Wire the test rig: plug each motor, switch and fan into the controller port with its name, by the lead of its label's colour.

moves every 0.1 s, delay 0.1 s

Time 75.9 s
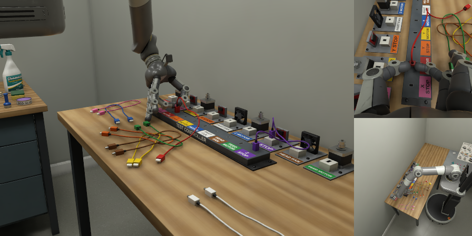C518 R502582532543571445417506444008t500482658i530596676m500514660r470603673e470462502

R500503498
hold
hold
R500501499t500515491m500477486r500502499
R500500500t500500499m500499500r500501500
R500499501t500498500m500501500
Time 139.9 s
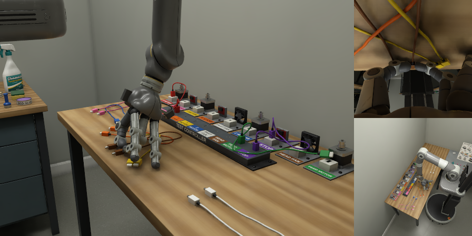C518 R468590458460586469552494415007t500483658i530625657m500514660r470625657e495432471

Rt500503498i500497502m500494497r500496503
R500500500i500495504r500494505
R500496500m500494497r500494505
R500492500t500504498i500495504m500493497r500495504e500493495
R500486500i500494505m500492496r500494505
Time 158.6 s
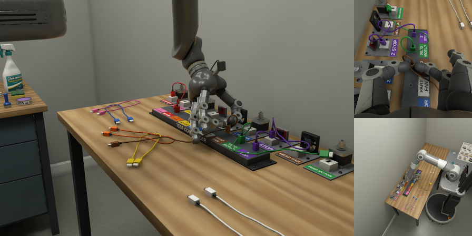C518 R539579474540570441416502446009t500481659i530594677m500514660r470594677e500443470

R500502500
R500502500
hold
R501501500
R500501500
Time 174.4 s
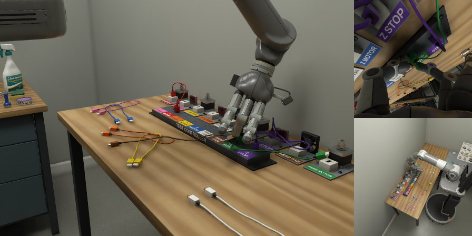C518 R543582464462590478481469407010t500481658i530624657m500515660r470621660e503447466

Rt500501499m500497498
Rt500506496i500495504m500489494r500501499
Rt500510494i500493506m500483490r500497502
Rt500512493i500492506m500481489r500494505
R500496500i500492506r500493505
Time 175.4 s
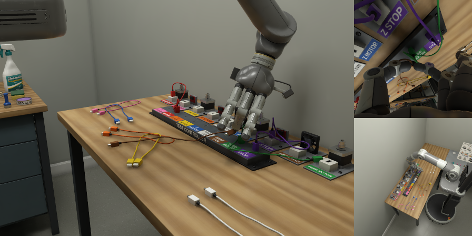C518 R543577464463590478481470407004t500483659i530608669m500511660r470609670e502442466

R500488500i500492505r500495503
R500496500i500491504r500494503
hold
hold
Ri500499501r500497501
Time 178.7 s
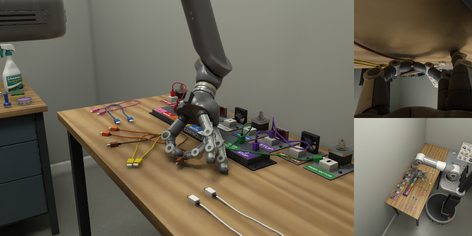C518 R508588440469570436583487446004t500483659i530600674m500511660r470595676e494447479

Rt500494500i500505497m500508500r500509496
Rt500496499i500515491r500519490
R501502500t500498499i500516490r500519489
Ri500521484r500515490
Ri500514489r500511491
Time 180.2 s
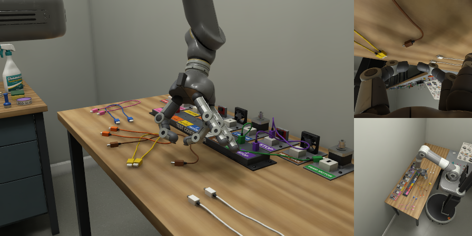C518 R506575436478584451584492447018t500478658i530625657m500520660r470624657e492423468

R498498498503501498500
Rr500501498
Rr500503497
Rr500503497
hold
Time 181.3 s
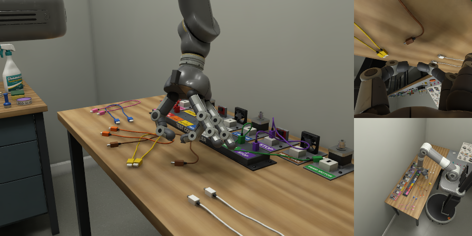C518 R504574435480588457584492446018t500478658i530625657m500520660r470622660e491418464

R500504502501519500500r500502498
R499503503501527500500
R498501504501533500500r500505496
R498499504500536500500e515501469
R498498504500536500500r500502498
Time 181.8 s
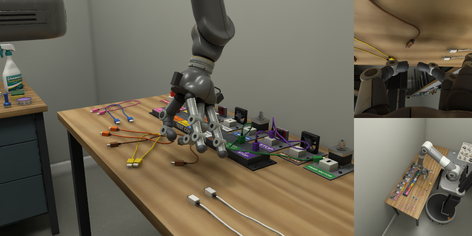C518 R504575437466589469555492417018t500478658i530625657m500520660r470623659e498420456

R498497504500533501500
R499496503501527501500
R499497502501520501500
R499499501500514501500
R499500501500508500500
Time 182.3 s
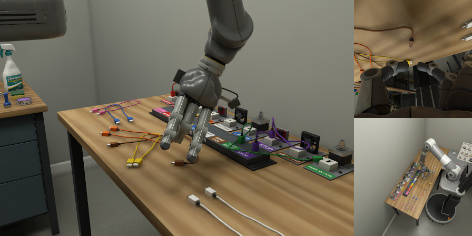C518 R503574439453588492503492400018t500478658i530625657m500520660r470625656e502419443

R499500500500504500500
R499500500
hold
hold
hold
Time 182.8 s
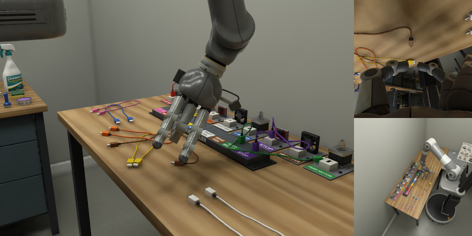C518 R502574439453588496494492401018t500478658i530625657m500520660r470625656e503420441

hold
R505507500499500505500
R510515500497500510500
R513520501496500512500
R512521501496500512500
R509521500497500509500
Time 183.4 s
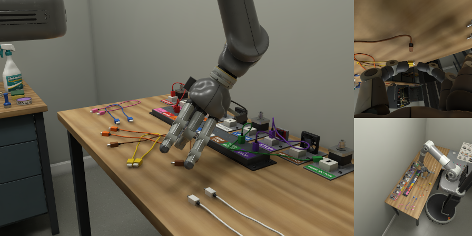C518 R506579440442581492495487401018t500478658i530625657m500520660r470625656e508431444

R506521500499500506500
R503518500
R500514500500500500500
R500509500
R500506500
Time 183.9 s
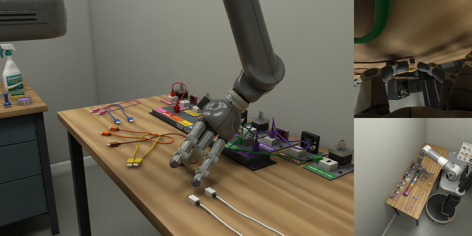C518 R508589439434575490497484401018t500478658i530625657m500520660r470625656e513448445

hold
Rt500499501
Rt500504501m500495500
hold
Rm500495500
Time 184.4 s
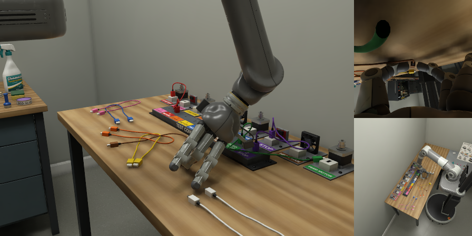C518 R508590440435575490497484401012t500481657i530625657m500517660r470625656e513448445

Rt500503501m500495500
Rt500503501m500495500
Rt500503501m500495500
Rt500501499m500496498r500499501
Rt500503498i500497502m500493496r500495504
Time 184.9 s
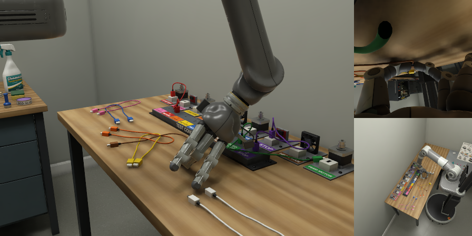C518 R508590440435575490497484401005t500484658i530625657m500512661r470625657e513448445

R499499499t500504498i500495504m500492496r500493506
R499495500i500493506m500491495r500493506
R500489500t500505498i500493506r500492506
R500483500t500506497i500492506m500490495r500492506e497484497
R500480500i500492506r500492506e496481497
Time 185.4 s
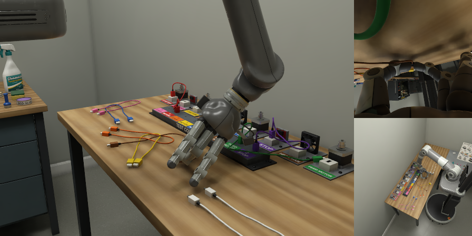C518 R508587440435575490497484401004t500483658i530617664m500511661r470615665e512446445

R500479500i500492505r500492505e496482498
R500483500i500492505r500492505
Ri500492505m500490494r500493504
Ri500492505r500493504
R500500500
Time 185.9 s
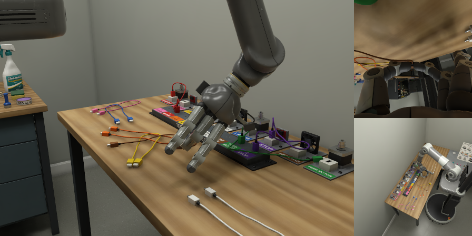C518 R508579440435575490497484401004t500483658i530604672m500511661r470604672e510438444

Rr500495502
R501498501501503498500
R504495503503507493500i500499500r500496502
R507492507506511487500
R511492512510516481500t500507496i500499500m500489494r500497501
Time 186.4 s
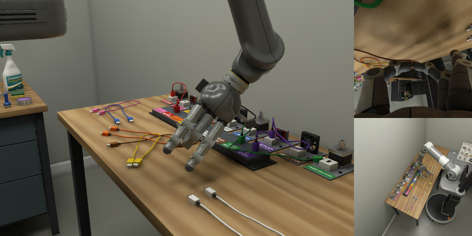C518 R510578441440580497489488401004t500483658i530599675m500511661r470597675e510435442

R514492516509520478500t500508496i500497501m500487493
R515493516507522477500t500509495m500486491
R515494517504521477500t500511494i500497501m500483490
R514494517501520479500t500512493m500481488
R513495517498519480500t500513492m500480487
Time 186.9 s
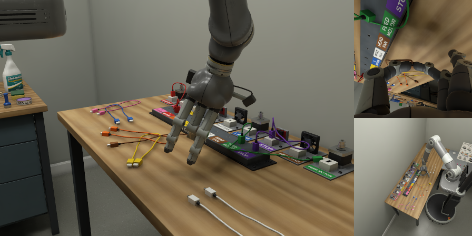C518 R518575451480595523454512412004t500484659i530595676m500511661r470594676e504416427

R512496516496518481500
R512496515494518482500
R513496516491518483500
R514497518488518484500e501504525
R515497521485518484500e502509538
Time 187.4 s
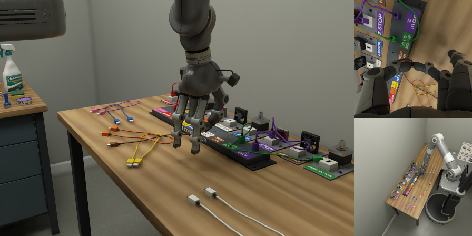C518 R526573459520597512432523430004t500484659i530595676m500511661r470594676e501411422

R515497519483517486500e501512546
R513497516482514489500e497513554
R512499515481512492500e494516559
R512499516480510493500e493521557
R512500516478509495500
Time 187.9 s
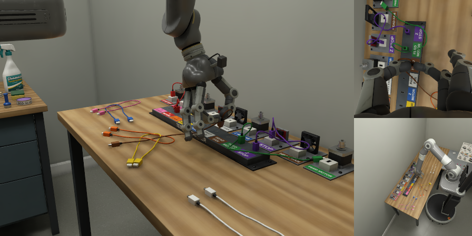C518 R534571466538589474420518443004t500484659i530595676m500511661r470594676e500417446

R513502514475507497500
R511504512476505499500
R508505510481504500500
R505505507487502499500
R503505503492501499500
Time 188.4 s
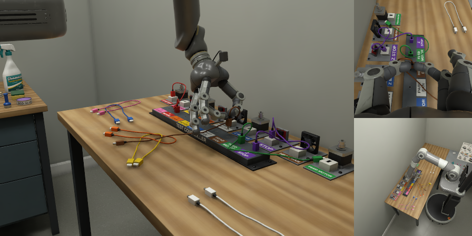C518 R539572472537570439414500449004t500484659i530595676m500511661r470594676e497435470

R502504502496501499500t500512493i500499500m500482489
Rt500508496i500498501m500487493r500499501
Rt500507496i500499501m500489494
hold
hold
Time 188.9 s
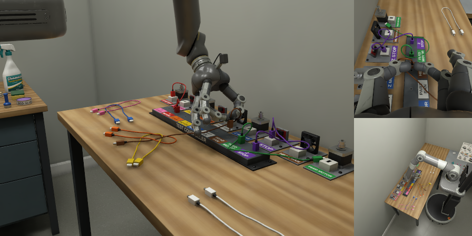C518 R540573472537566434414498450004t500484659i530594677m500511661r470594677e496441474

R499501500
R498506502500499499500
R497510504500498498500
R497510504500498499500
R499508502i500501499r500501499
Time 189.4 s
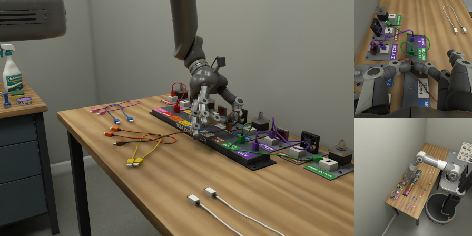C518 R539576473539565435415500448004t500484659i530594677m500511661r470594677e495442476

R500506500
R500505500
hold
R500501500
R500501500
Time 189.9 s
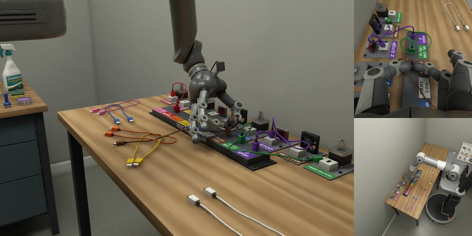C518 R539579473539565435415499448004t500484659i530594676m500511661r470594676e495445477

hold
R500501500
R499501500
R500502500t500508496m500488493
Rt500509495m500486492
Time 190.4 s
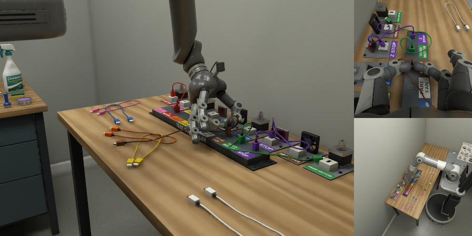C518 R539579473539565435415500448004t500484659i530594676m500511661r470594676e495445477

R500503499t500510494m500485490
Rt500511493m500483489
Rt500512493m500481488
Rt500513492m500479487
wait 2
R501506498t500520487i500503499m500470478r500503499
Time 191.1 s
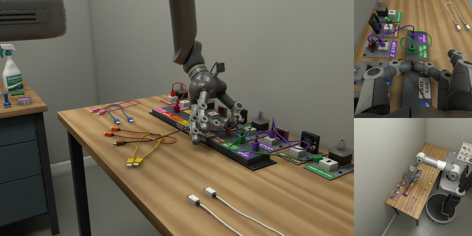C518 R539579473540565435415500448004t500484659i530594676m500511661r470594676e495446477

R501509498500501501500t500527480m500461465
R501509498i500501500r500501500e505510497
R500510498i500499500m500460465
R499510497t500528479i500498501r500498501
hold
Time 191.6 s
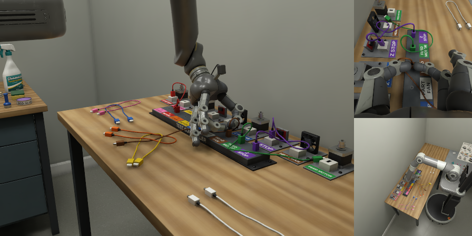C518 R539581474539566435415499448004t500484659i530596676m500511661r470596676e496447477

R500507497
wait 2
R500508497
R500509497
R500510496
hold
R500508497
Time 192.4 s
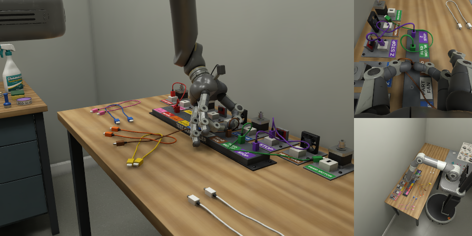C518 R539581474539565435415500448004t500484659i530595676m500511661r470595676e496448477

R499506498
R499505498
hold
hold
R500503499t500525481i500502499m500463469r500502499
R500501500t500514490i500514492m500479484r500514493
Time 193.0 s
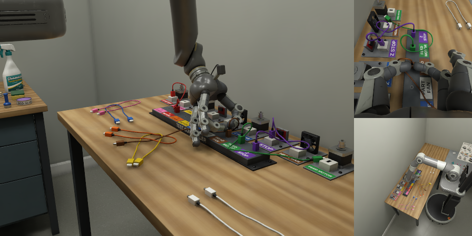C518 R539581474539566435414500448004t500484659i530595676m500511661r470595676e496447477

R500500501t500500496i500520488m500501496r500520488
R499499502t500494498i500521487m500509499r500519488
R497496505t500493500i500518487m500511500r500515489
R496492507t500493501r500511491
R494488511t500497501m500503501r500507494
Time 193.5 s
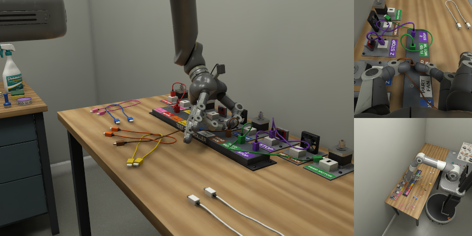C518 R538580475538566435414499448014t500480657i530620661m500517659r470618663e496447477

R491485513501500500500t500497500m500502500
R485485504508497502500t500496500m500503500
R480486492515492504500t500497500e503453471
R478486484519490504500e504448461
R476488482519490505500
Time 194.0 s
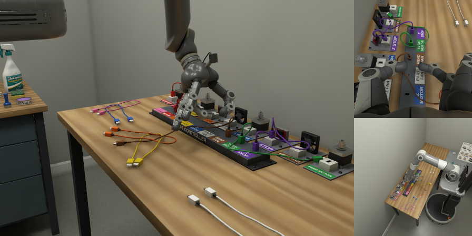C518 R532573478540574445418503443025t500475658i530623659m500523660r470625657e494433473

R474490482519490507500
R474492482518490508500e496461460
R474492479517489508500e497468458
R474493479516489509500e502475449
R473495479515488511500
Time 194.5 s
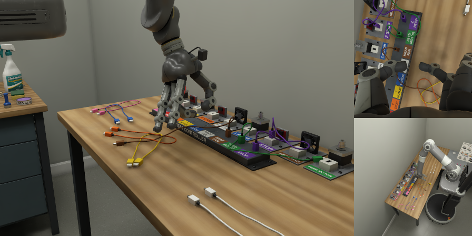C518 R518568468537591482429516431026t500474658i530623659m500524660r470625657e493411451

R473496478514487512500e503486441
R473496477513487512500e500488443
R469497475512486515500e497491444
R463500471511483520500e496494448
R460503469508481523500
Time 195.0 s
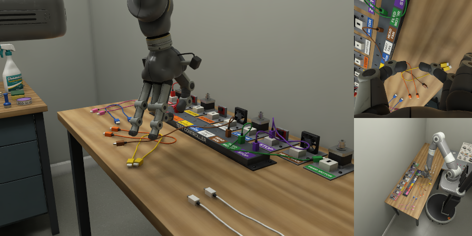C518 R501565457516598512443519420026t500474658i530623659m500524660r470625657e494403421

R463507471503482523500
R470509478498485520500e506507535
R480511485494489516500e508511545
R489510489493492512500e507513543
R496508494495495508500
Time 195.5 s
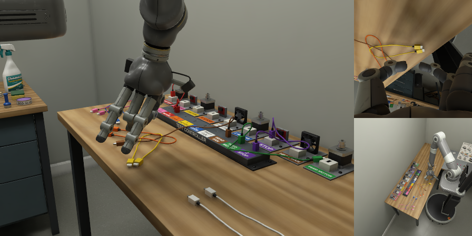C518 R481569442472595512465501406026t500474658i530623659m500524660r470625657e496405428

R501505498497497504500
R501503500
hold
hold
hold
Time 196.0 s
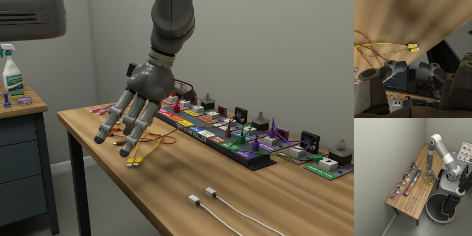C518 R480571441466594507469496405026t500474658i530623659m500524660r470625657e497407433

hold
hold
R502513500501501500500
R503527501501503500500
R504535501500503500500
R502535500500502499500
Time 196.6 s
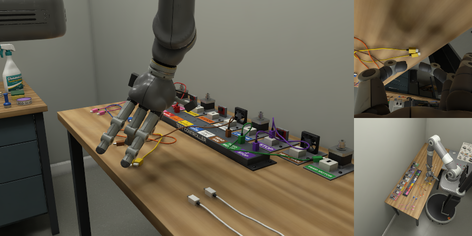C518 R481578441466594509466497406026t500474658i530623659m500524660r470625657e501413431

R500526500500501499500
R500516500
R501509500
R500505500t500506500m500496500
R500502500m500495500
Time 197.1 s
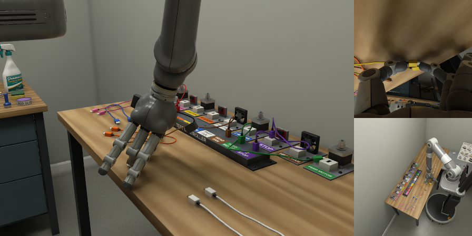C518 R482589441467594509465497406026t500474658i530623659m500524660r470625657e508426430

Rm500495500
Rt500504500m500495500
Rm500495500
Rt500498500m500499500
Rt500501498i500501499m500495497r500497502
Ri500499501r500496504
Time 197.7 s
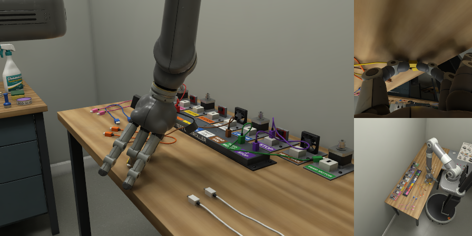C518 R482590441467594509465497406015t500479658i530623659m500518660r470625657e509426430

R501500500t500503499i500498501m500495498r500494505
R506498499500499500500t500504499i500498502m500494498r500494505
R512496499500498500500i500498502
R520496498500494500500t500505498i500494504m500493497r500495504
R527499498500489500500t500506497i500495504m500492496r500494505
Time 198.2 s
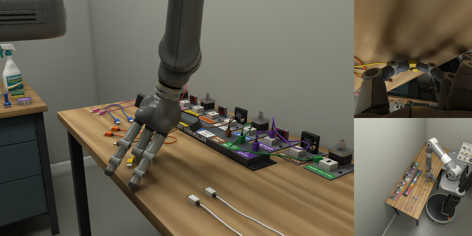C518 R485589441467594508467497405014t500479658i530620661m500517660r470617663e508425431

R530500498500484501500i500495504m500491496r500492505
R529501498500480500500i500498502r500494504
R524502499500479500500i500497502m500490495r500495503
R516503500500481500500t500507496m500488494r500493504
R508503500500488500500t500508496i500496502
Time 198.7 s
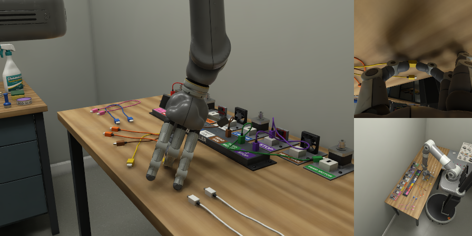C518 R500589440466594496503497400014t500479658i530613667m500517660r470607670e506427444

Rt500509495i500496503m500487493r500495503
Ri500495503m500486493r500496502
R500501500t500510495r500498501
Rt500508496i500498501m500488494
Rt500503499i500499501m500496498r500501499
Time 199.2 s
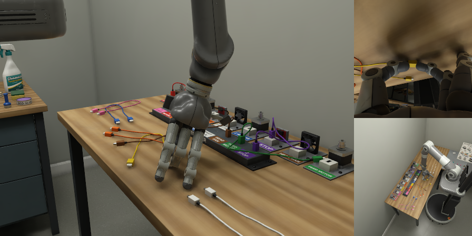C518 R501589440466594494507496400014t500480658i530612667m500517660r470601674e506427446

Rt500499500i500501500m500501500r500502499
Rt500497500i500499501m500502500
R499501500501500500500t500496500i500499501m500504500r500501500
Rt500495500i500501499m500505500
Rt500496500i500502498m500505500r500510494
Ri500508493r500514490
